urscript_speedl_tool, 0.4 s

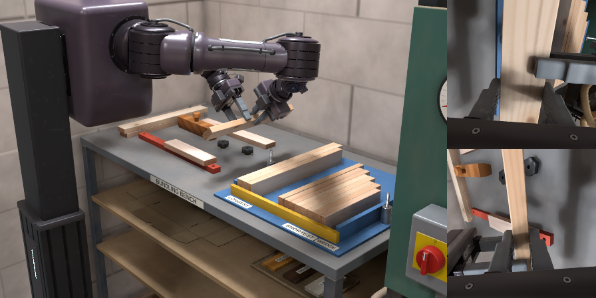R 90 512 1604, -46 71 53, 46 70 -54, 19. L 50 523 1598, 46 71 -53, 46 -71 -54, 49. Base. Camera 685, 0 36 93, 100 1 0

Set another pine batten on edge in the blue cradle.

speedl(in_tool([0.000, 0.001, 0.000, 0.01, 0.00, 0.00]), a=5) # right
rq_move(226) # right
speedl(in_tool([0.001, 0.000, 0.000, 0.00, 0.00, 0.00]), a=5) # left
rq_move(87) # left
set_base([0.000, 0.000, 0.000])
